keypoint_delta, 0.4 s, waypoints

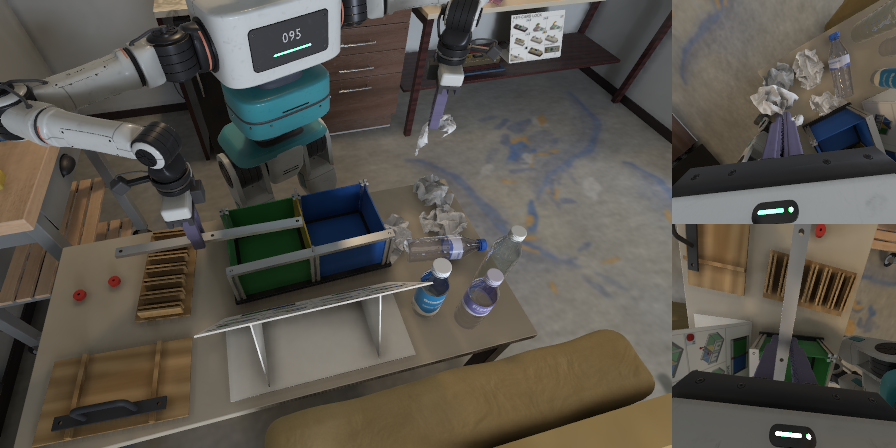R -297 662 479, -2 100 -1, -23 1 97, 21. L 253 578 785, -1 100 0, -9 0 -100, 2. Base. Camera 1616, 1 79 62, 100 -1 0

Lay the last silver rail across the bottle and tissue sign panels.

R604501604500500521508500480 L500500500500501505499501496 B500500500
